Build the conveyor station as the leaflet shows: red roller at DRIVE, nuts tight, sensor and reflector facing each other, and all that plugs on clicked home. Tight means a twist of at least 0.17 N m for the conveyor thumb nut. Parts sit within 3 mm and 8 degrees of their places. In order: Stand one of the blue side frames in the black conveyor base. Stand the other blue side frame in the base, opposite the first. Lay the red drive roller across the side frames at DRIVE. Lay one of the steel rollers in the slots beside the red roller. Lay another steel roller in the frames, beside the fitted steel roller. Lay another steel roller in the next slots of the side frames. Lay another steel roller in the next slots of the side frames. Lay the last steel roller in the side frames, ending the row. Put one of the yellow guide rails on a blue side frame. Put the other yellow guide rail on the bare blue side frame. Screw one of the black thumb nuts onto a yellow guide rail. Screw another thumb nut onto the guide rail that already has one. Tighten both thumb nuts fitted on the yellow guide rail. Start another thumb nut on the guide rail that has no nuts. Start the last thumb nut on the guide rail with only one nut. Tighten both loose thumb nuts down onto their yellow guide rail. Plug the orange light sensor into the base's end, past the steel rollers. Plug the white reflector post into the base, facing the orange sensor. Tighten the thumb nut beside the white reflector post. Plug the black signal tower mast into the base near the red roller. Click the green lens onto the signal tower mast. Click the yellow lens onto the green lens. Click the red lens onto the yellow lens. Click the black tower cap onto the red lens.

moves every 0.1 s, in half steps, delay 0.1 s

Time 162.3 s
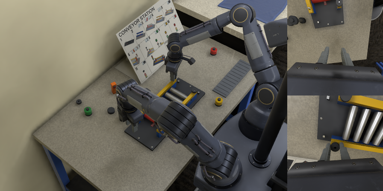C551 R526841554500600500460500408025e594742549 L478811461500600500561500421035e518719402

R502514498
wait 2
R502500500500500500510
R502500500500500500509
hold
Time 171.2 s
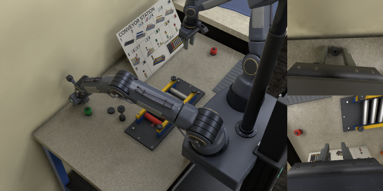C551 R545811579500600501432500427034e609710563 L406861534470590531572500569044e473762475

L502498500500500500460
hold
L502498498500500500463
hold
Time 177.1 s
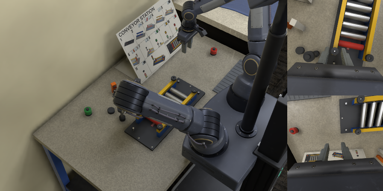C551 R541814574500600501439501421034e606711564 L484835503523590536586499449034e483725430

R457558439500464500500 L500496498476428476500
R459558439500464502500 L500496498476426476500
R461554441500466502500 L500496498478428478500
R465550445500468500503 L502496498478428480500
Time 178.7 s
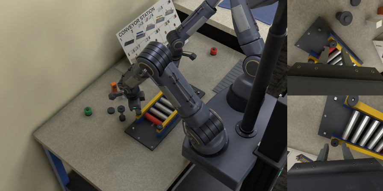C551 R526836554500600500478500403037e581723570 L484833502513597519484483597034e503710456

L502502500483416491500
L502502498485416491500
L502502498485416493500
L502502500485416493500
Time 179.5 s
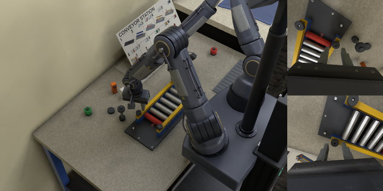C551 R526836554500600500478500403037e581723570 L484834502506599509402504518034e517710475

L502500498490418499500
L502502500490418499500
L502504498490416501500
L502504498492416501500
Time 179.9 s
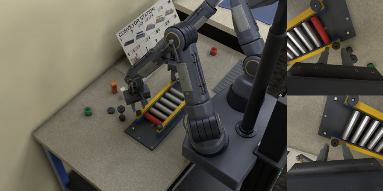C551 R526836554500600500478500403037e581723570 L484834502503600504409504459034e526712484

L502506498492420503500
L500508498494432502500
L500506498496460502500
hold
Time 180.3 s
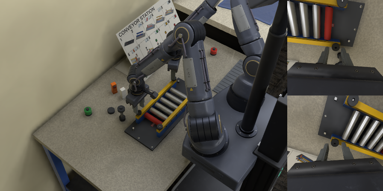C551 R526836554500600500478500403037e581723570 L484836502500600500443500418034e534717494

L500498498500498500500
hold
hold
R502514500 L502516496
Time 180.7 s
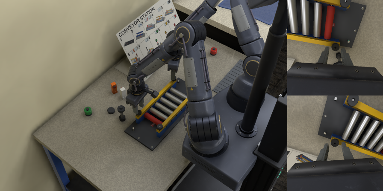C551 R526836554500600500478500403037e581723570 L484836502500600500446500416034e535718495

R502530500 L502532496
R500534500 L500536496
R500528498 L500528498
R502516498 L502516498
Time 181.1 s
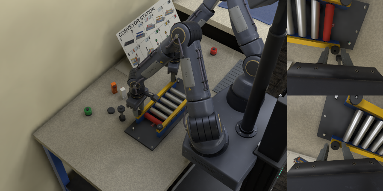C551 R526842554500600500478500403037e578726571 L483842501500600500445500416034e531720497

hold
hold
R500498498500500500479 L502498498500500500482
hold
hold
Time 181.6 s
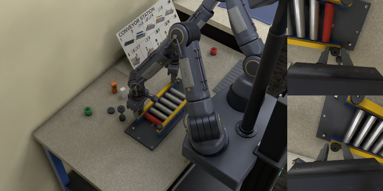C551 R527843554500600500477500403037e577727571 L484843501500600500445500416034e530721497

hold
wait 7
R500498496
hold
hold
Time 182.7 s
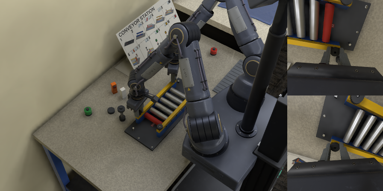C551 R526843554500600500477500403024e577727571 L484843501500600500445500416024e530721497

R500500496500546500500 L500500500500546500500
R500500496500592500500 L500502500500594500500
R500500496500614500500 L500502500502616500500
R500500496500614500500 L500502500502614500500
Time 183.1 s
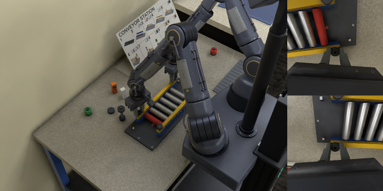C551 R526843554500600500439500421024e575725569 L484843501500600500415500447024e527720494

R500500496500614500500 L502502500500614500500
R500500496500614500500 L502502500500616500500
R502500496500612500500 L502502500502614498500
R502500496500616500500 L502500500500616498500
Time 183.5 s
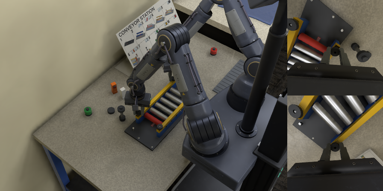C551 R526843554500600500400500492024e572722562 L483843501500600500404500527024e519716487

R502500496500614500500 L502500500500614500500
R502500496500616500500e478486454 L502500500500616500500
R502500496500614500500 L502500500500616498500
R502500496500616500500 L504500498500616498500
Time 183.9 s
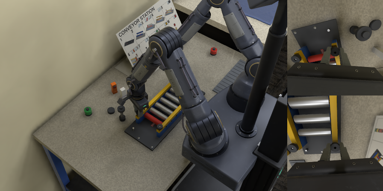C551 R526843554500600500427500568024e568718554 L483843501499600500455500589024e513715480

R502500496500614500500 L504500498500614498500
R502500496500614500500 L504500498500612498500
R502500496500614500500 L504500498500612498500
R502500496500614500500 L504500498500614498500
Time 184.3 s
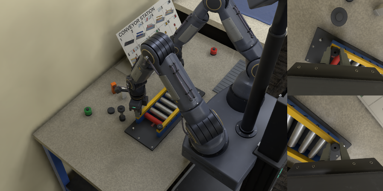C551 R526843554500600500501500600024e565717545 L483843502500600500536500593024e506715473

R502500496500616500500 L504500498500616500500
R502500496500614500500 L504500496500614500500
R502500496500614500500 L502500496498612500500
R502500496500616500500 L502500496498614500500
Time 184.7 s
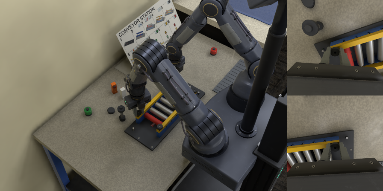C551 R526843554500600500575500567024e561716537 L483843502500600501593500535024e499716466

R502500496500616500500 L502500496500614500500
R501500494498616500500 L502500496500614500500
R501500494500616500500 L502500496498614500500
R501500494500616500500e473516446 L502500496498614500500
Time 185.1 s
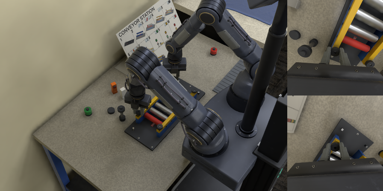C551 R526843554500600500599500489024e557717528 L484844502500600500589500455024e493719460

R501500494498614500500 L500500496500614500500
R501500494498614500500 L500500496500614500500
R501500494500614500500 L500500496500612500500
R499500494500614500500 L500500498500614500500
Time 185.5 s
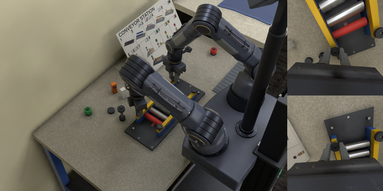C551 R526843554500600500558500419024e552720517 L484844502500600500526500403024e487722454

R499500494498612500500 L500500498500612500500
R500500496500614500500 L500500498500612500500
R500500496500616500500 L500500498500614500500
R500500496500608500500e480534456 L500500498500608500500
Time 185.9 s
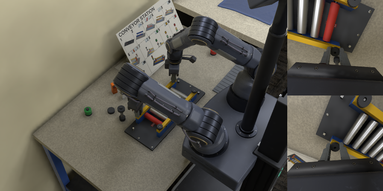C551 R526843554500600500479500402024e548725507 L484844502500600500446500416024e483726449

R500500496500568500500 L500500498500568500500
hold
hold
hold
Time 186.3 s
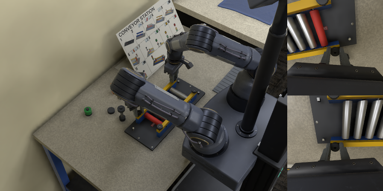C551 R526843554500600500442500418024e545730501 L484844501500600500417500444024e480729447

R500500496500500502510 L500500498500498500510
R500500496500500502507 L500500498500500500507
hold
hold
hold
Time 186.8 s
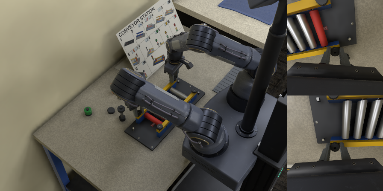C551 R526843554500600500442500419034e545730501 L484844501500600500417500445025e480729447

hold
R504498500500476500500 L504498502500474502500
R504498500500430500500 L504498502500430502500
R502498500500398500500 L504498502500396500500
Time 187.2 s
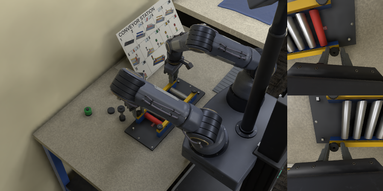C551 R526844554500600500447500415031e546729502 L483844501500600500421500439031e480729447

R502498500500388500500 L502498500500388500500
R502500500500386500500e516478543 L500498500500384500500
R502500500500386500500 L502498500500386500500
R502498500500386500500 L502498500500388500500
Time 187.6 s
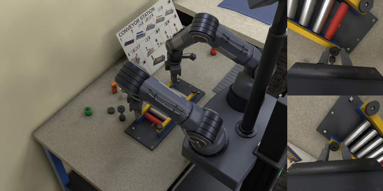C551 R526844554500600500523500403031e549723511 L483844501500600500488500401031e485724451

R502498500500384500500 L504498500500384500500
R502498500500386500500 L504498500500386500500
R502498500500386500500 L502498500500386500500
R502498500500388500500 L502498500500388500500
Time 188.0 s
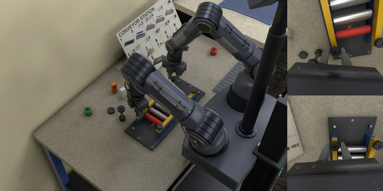C551 R526844554500600500588500452031e554719520 L484844501500600500565500424031e490721457

R502500500500388500500 L502498500498386500500
R502498500500388500500 L502500498498386500500
R502498500500386500500 L502500500500386500500
R502498500500388500500 L502498500500388500500
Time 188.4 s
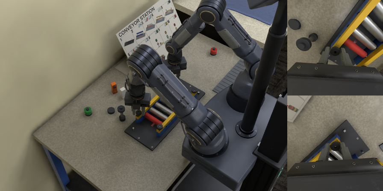C551 R526843554500600500594500533031e558717530 L483844501500600500600500498031e495718463

R502500498500388500500 L502498498500388500500
R502500500500388500500 L502498500500388500500
R502498500500388500500 L502500500500388500500
R502498500500388500500 L502500500500388500500
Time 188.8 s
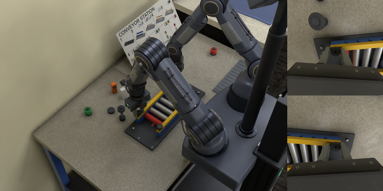C551 R526844554500600500539500592031e562716540 L483844501500600500569500572031e501716469

R502498498500386500500e515506539 L502498498500386500500
R502498500500388500500 L502498498500388500500
R502500498500386500500 L502498500500386500500
R502500500500388500500 L502500500500388500500
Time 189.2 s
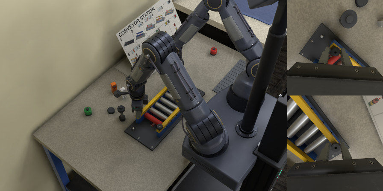C551 R526843554500600500458500591031e566717549 L483844501500600500492500600031e508715475

R502498500500388500500 L502498500500388500500
R502498500500388500500 L502498498498388500500
R502498498500386502500 L502498498498386500500e529506532
R502500498500388502500 L502500500500388500500
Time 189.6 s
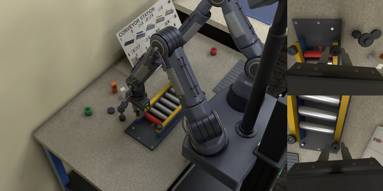C551 R526843554500600500405500530031e570720557 L484844501500600500421500561031e515715483

R500500498500386500500 L502500500500386502500
R502500500500386500500 L502500498500386500500
R502498500500388500500e512516529 L502498498500390500500
R502498498500386500500 L500498498500386500500
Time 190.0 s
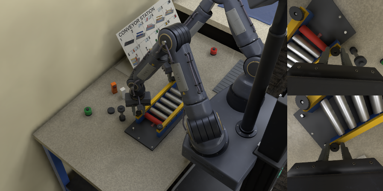C551 R526844554500600500413500450031e574723566 L484844502500600500401500483031e521717489

R500498498500386500500 L502498500500386502500
R500500498500412502500 L502500500500412502500
R502500498500454502500 L502500498500456500500
hold
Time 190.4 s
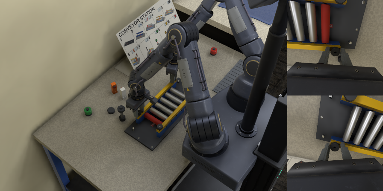C551 R526844554500600500473500404031e576727571 L484844502500600500441500419031e529721497

L500498498500500500500
R500498498500502500485 L500498500500500500485
hold
hold
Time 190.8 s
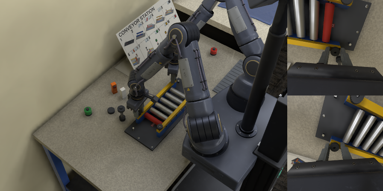C551 R526844554500600500478500403031e577727572 L484844502500600500445500416031e529721497

hold
hold
hold
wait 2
R502498496500546500500 L502500498500546500500
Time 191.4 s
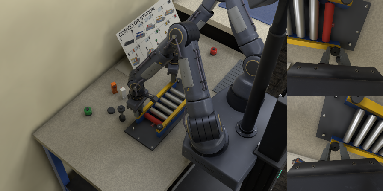C551 R526844554500600500477500403025e577727572 L483844502500600500445500416026e529721497

R502498496500592500500 L502500498500594500500
R502498496500612500500 L502500498500614500500
R502498496500612500500 L502500498500612500500
R502500496500616500500 L502500498500614500500
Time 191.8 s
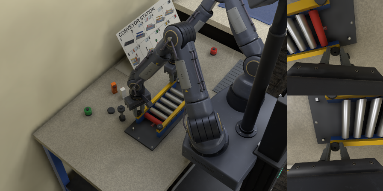C551 R526844554499600500432500427024e575724568 L483844502500600500410500456026e524719492

R502500496500614500500 L502500498500612500500
R502500496500616500500 L502500498500614500500
R502500496498614500500 L502500498500612498500
R502500496498614500500 L502500498500614498500
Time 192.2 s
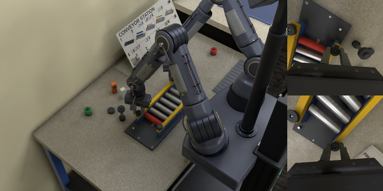C551 R526844554500600501400500502024e571720560 L484844502500600500407500537026e517716485

R502500496498616500500 L502500498500614500500
R502500496500616500500 L502500498500614500500
R502500496500614500500e478492454 L502500498500612498500
R502500496498616500500 L502500498500614498500
